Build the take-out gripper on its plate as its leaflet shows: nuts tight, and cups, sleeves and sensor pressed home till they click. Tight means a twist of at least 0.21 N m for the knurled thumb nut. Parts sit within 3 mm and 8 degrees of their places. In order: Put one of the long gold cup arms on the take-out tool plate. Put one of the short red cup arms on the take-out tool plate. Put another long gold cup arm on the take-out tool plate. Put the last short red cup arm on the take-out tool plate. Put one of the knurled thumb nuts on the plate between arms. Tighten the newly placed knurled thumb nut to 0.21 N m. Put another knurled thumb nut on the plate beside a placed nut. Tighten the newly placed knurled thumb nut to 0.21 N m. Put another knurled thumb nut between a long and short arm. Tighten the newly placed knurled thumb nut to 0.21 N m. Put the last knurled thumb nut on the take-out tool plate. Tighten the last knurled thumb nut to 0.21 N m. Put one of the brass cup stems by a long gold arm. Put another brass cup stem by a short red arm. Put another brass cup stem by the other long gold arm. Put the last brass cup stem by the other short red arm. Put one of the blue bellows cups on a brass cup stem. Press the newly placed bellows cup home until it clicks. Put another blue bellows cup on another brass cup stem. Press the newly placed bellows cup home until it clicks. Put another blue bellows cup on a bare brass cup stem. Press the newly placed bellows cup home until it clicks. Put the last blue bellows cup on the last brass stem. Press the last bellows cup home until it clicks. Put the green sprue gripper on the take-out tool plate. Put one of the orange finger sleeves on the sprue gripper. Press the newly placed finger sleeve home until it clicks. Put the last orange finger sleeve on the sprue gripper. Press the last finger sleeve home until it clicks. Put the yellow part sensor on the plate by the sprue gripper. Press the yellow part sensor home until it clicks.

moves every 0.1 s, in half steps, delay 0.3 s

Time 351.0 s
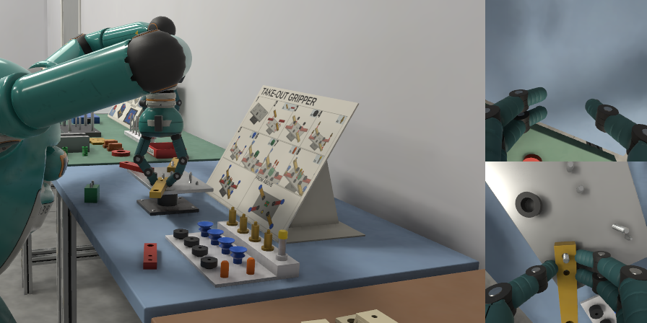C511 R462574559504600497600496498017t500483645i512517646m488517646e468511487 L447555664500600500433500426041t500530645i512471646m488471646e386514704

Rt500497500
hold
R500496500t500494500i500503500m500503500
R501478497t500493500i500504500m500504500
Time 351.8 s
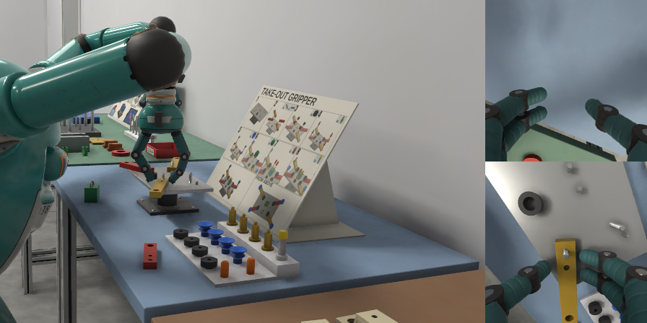C511 R463571559504600497600496498032t500474645i512523646m488523646e467511487 L447555664500600500433500426041t500530645i512471646m488471646e386514704

R546498411
R543506403501500502500m500501500
R538510401e443510420
R533514398501498502500
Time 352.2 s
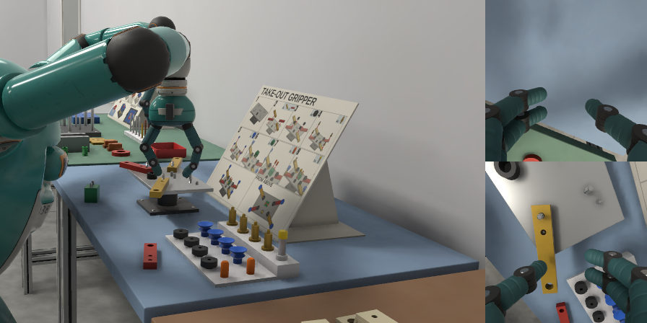C511 R470567547503600497600497499041t500470646i512528646m488528646e463511477 L447555664500600500433500426041t500530645i512471646m488471646e386514704

R529518397
R522522396
R517522395500500500500
R511524395501498502500
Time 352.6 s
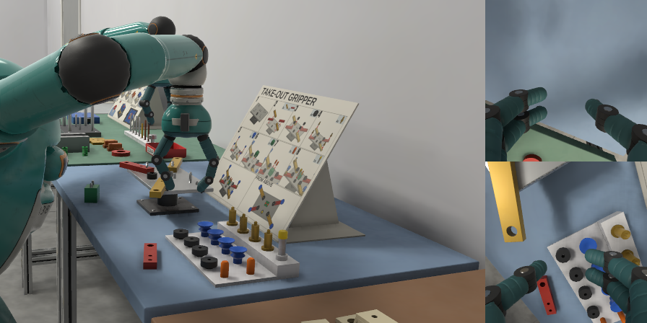C511 R478569525502600498600498500042t500470646i512528646m488529646e451514459 L447555664500600500433500426041t500530645i512471646m488471646e386514704

R505524397501498502500
R500526401
R495526411500500500500
R492524433
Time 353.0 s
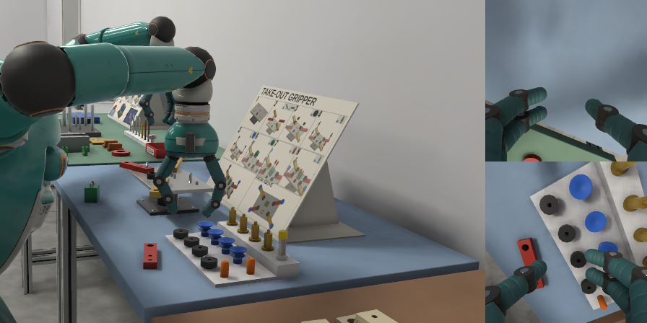C511 R481574503500600499600500501042t500470646i512528646m488529646e437517446 L447555664500600500433500426041t500530645i512471646m488471646e386514704

R494520456500500500500
R497512478
hold
hold
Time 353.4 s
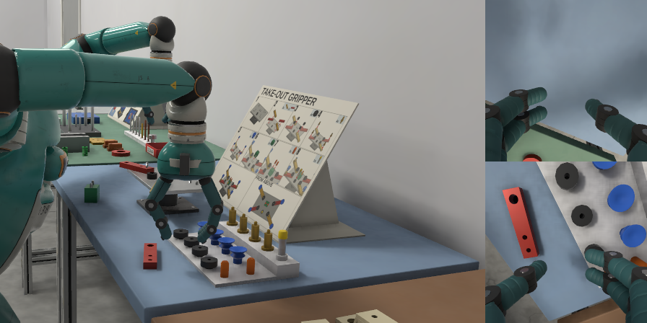C511 R480579486500600500600500501042t500470646i512528646m488529646e423518440 L447555664500600500433500426041t500530645i512471646m488471646e386514704

hold
B494499505
B480497516
B464494528
B455493536
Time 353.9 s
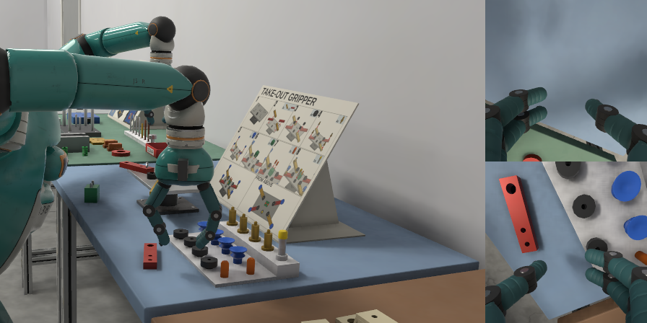C511 R480580484500600500600500501042t500470646i512528646m488529646e421518439 L447555664500600500433500426041t500530645i512471646m488471646e386514704

B454493536
B463494529
B480496516
hold
